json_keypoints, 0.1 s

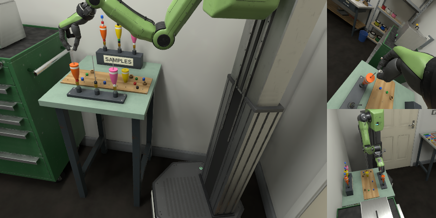R 594 -211 212, 5 3 -100, 97 -23 4, 7, tips 15 36 124, 24 58 125, 6 58 125, -10 41 61. Base. Camera 360 676 548, -14 -80 -59, -99 13 7
{"arm": {"points": [587.2, -214.0, 332.1, 580.3, -207.5, 211.7, 606.7, -213.7, 212.9], "thumb": [15.1, 35.9, 124.2], "index": [24.1, 57.7, 124.7], "middle": [5.8, 58.3, 125.0], "ring": [-9.9, 40.6, 61.1]}, "base": [0.0, 0.0, 0.000]}

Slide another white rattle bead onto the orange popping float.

{"arm": {"points": [588.9, -205.7, 328.0, 585.3, -200.8, 207.7, 604.8, -204.9, 208.6], "thumb": [15.1, 40.6, 122.9], "index": [23.8, 56.2, 124.3], "middle": [6.6, 55.8, 123.7], "ring": [-9.9, 40.6, 61.0]}}
